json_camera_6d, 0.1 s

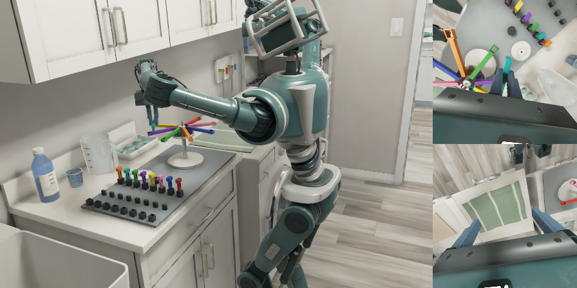R 165 -432 1742, 6 93 37, -53 35 -77, 110. L -238 -84 1458, 6 92 38, -100 6 0, 11. Base. Camera 680, -6 -93 -37
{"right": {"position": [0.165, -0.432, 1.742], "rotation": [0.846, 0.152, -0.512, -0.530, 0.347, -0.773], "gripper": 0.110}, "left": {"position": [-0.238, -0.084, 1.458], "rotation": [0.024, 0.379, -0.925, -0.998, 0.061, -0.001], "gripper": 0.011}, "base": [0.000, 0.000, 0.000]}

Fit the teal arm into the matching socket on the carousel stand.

{"right": {"position": [0.165, -0.432, 1.742], "rotation": [0.846, 0.152, -0.512, -0.531, 0.346, -0.774], "gripper": 0.110}, "left": {"position": [-0.208, -0.109, 1.515], "rotation": [0.140, 0.378, -0.915, -0.989, 0.105, -0.108], "gripper": 0.000}, "base": [0.000, 0.000, 0.000]}
